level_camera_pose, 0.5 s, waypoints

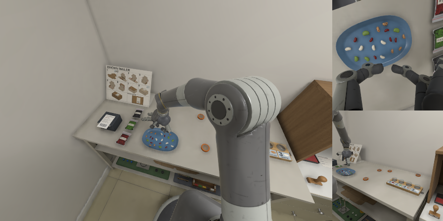R -42 680 474, -12 99 9, -79 -15 60, 18, tips 0 -22 158, 30 124 157, 0 19 160, -30 123 158. Base. Camera 764, 0 73 68, 100 0 0
R490670369488599509421485560018t500500500i500500500m500500500r500500500 B500500500

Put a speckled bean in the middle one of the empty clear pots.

R480688369488599510422484561018t500499500r500502498
